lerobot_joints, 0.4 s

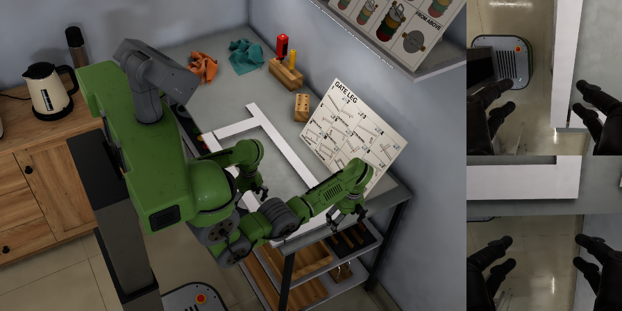R joints -6 16 53 29 41 -120 47, 601 -147 113, 0 0 -100, 100 0 0, 84, tips 18 -50 146, 18 50 147, -18 50 147, -18 -50 146. L joints -22 -47 74 81 53 -139 -105, 349 85 114, 0 0 -100, 100 -1 0, 85, tips 19 51 146, 18 -50 146, -18 -50 146, -18 50 146. Torso joints 744. Base. Camera -165 -824 1463, 31 61 -73, 89 -46 -1
{"right_j1.pos": -6.0, "right_j2.pos": 15.5, "right_j3.pos": 53.4, "right_j4.pos": 28.5, "right_j5.pos": 40.9, "right_j6.pos": -120.4, "right_j7.pos": 47.4, "right_grip.pos": 67, "right_thumb_x.pos": 18.3, "right_thumb_y.pos": -50.2, "right_thumb_z.pos": 146.4, "right_index_x.pos": 18.4, "right_index_y.pos": 49.9, "right_index_z.pos": 146.6, "right_middle_x.pos": -18.4, "right_middle_y.pos": 50.0, "right_middle_z.pos": 146.7, "right_ring_x.pos": -18.4, "right_ring_y.pos": -50.2, "right_ring_z.pos": 146.4, "left_j1.pos": -22.2, "left_j2.pos": -46.5, "left_j3.pos": 74.4, "left_j4.pos": 80.7, "left_j5.pos": 53.5, "left_j6.pos": -139.3, "left_j7.pos": -105.2, "left_grip.pos": 67, "left_thumb_x.pos": 18.6, "left_thumb_y.pos": 50.6, "left_thumb_z.pos": 146.3, "left_index_x.pos": 18.4, "left_index_y.pos": -50.0, "left_index_z.pos": 146.5, "left_middle_x.pos": -18.4, "left_middle_y.pos": -49.9, "left_middle_z.pos": 146.2, "left_ring_x.pos": -18.4, "left_ring_y.pos": 50.2, "left_ring_z.pos": 146.3, "t1.pos": 744.3, "forward.pos": 0.0, "left.pos": 0.0, "turn_left.pos": 0.0}

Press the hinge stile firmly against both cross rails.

{"right_j1.pos": -6.4, "right_j2.pos": 15.9, "right_j3.pos": 53.2, "right_j4.pos": 28.3, "right_j5.pos": 40.7, "right_j6.pos": -120.4, "right_j7.pos": 47.7, "right_grip.pos": 67, "right_thumb_x.pos": 18.3, "right_thumb_y.pos": -50.4, "right_thumb_z.pos": 146.4, "right_index_x.pos": 18.4, "right_index_y.pos": 50.3, "right_index_z.pos": 146.6, "right_middle_x.pos": -18.4, "right_middle_y.pos": 50.0, "right_middle_z.pos": 146.6, "right_ring_x.pos": -18.4, "right_ring_y.pos": -50.6, "right_ring_z.pos": 146.3, "left_j1.pos": -21.4, "left_j2.pos": -46.6, "left_j3.pos": 74.1, "left_j4.pos": 81.0, "left_j5.pos": 53.6, "left_j6.pos": -139.3, "left_j7.pos": -105.9, "left_grip.pos": 67, "left_thumb_x.pos": 18.5, "left_thumb_y.pos": 50.0, "left_thumb_z.pos": 146.3, "left_index_x.pos": 18.4, "left_index_y.pos": -50.3, "left_index_z.pos": 146.4, "left_middle_x.pos": -18.4, "left_middle_y.pos": -50.2, "left_middle_z.pos": 146.2, "left_ring_x.pos": -18.4, "left_ring_y.pos": 50.6, "left_ring_z.pos": 146.3, "t1.pos": 744.3, "forward.pos": -7.6, "left.pos": -37.1, "turn_left.pos": 0.0}
